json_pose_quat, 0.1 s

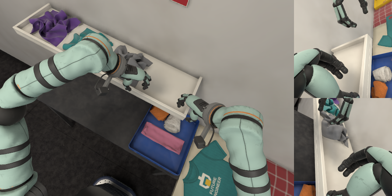R 540 -86 1310, 5 7 -100, 64 76 8, 38, tips 12 14 104, 18 65 105, 3 65 105. L 539 93 1312, 6 -7 -100, -65 76 -9, 37, tips 12 -15 104, 18 -65 105, 3 -65 105. Base. Camera 286 -17 1776, 45 12 -89, 46 -88 12
{"right": {"position": [0.540, -0.086, 1.310], "rotation": [0.010, 0.341, 0.939, 0.040], "gripper": 0.038, "thumb": [0.012, 0.014, 0.104], "index": [0.018, 0.065, 0.105], "middle": [0.003, 0.065, 0.105]}, "left": {"position": [0.539, 0.093, 1.312], "rotation": [0.015, -0.345, 0.938, -0.041], "gripper": 0.037, "thumb": [0.012, -0.015, 0.104], "index": [0.018, -0.065, 0.105], "middle": [0.003, -0.065, 0.105]}, "base": [0.000, 0.000, 0.000]}

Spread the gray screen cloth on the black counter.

{"right": {"position": [0.540, -0.085, 1.310], "thumb": [0.012, 0.015, 0.104]}, "left": {"position": [0.539, 0.094, 1.311], "gripper": 0.038}, "base": [0.004, 0.055, 0.002]}
